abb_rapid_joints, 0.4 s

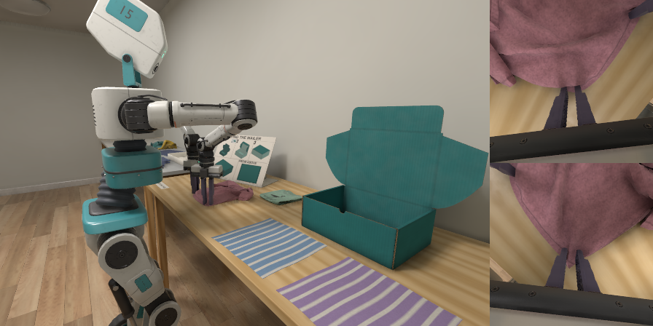R joints 92 21 -117 117 -100 66 52, 328 -62 15, 0 -1 -100, 72 -69 0, 18. L joints 96 31 -123 120 -101 62 39, 342 123 14, 1 -1 -100, -79 -62 0, 15. Torso joints 372. Base. Camera -98 -1043 405, 52 83 -20, 84 -54 0
T_ROB_R: MoveAbsJ [92.0,20.5,-116.7,116.6,-100.3,66.3,51.7], vmax, fine, tool0;
T_ROB_R: g_MoveTo 18.0;
T_ROB_L: MoveAbsJ [96.4,31.3,-122.7,120.5,-101.1,61.7,38.7], vmax, fine, tool0;
T_ROB_L: g_MoveTo 15.2;
Set_torso [372.5];
Set_base [0.0,0.0,0.0];

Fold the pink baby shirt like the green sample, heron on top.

T_ROB_R: MoveAbsJ [91.7,20.4,-116.9,116.3,-100.6,66.1,51.7], vmax, fine, tool0;
T_ROB_R: g_MoveTo 17.5;
T_ROB_L: MoveAbsJ [96.3,31.4,-122.9,120.3,-101.3,61.5,38.4], vmax, fine, tool0;
T_ROB_L: g_MoveTo 10.6;
